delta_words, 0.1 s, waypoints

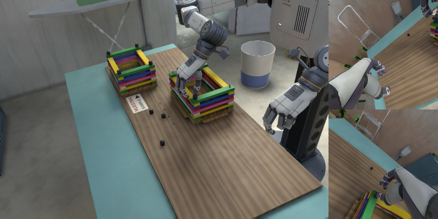R 36 594 823, 1 100 0, -93 1 -38, 21, tips 15 29 125, 24 65 125, 6 65 125, -9 40 66, -21 40 59. L 275 569 591, 0 100 0, 93 0 37, 40, tips 15 -19 124, 24 -74 125, 6 -74 126, -10 -40 66, -21 -39 59. Base. Camera 756, -6 63 78, 99 10 0

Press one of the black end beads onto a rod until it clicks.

R right 16 down 14 away 7 tipleft 1 open 1t500499499i500500500m500500500r500500500l500499501 L away 1 ccw 1 open 1t500499500i500500500m500499500r500500500l500500500 B500500500
